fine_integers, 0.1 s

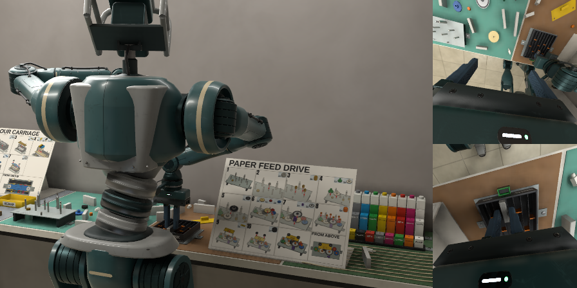R 359 35 850, -1 1 -100, 0 100 1, 19. L 380 229 1114, 0 0 -100, -1 -100 0, 110. Base. Camera -1216 -680 1408, 93 33 -17, 34 -94 1
35919,3467,84958,-21,-31335,-176,1870,37984,22905,111401,-31401,105,78,11000,0,0,0

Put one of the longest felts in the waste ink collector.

35648,3108,86462,-22,-31339,-174,1870,37963,22900,111404,-31400,105,78,11000,-17,-12,0
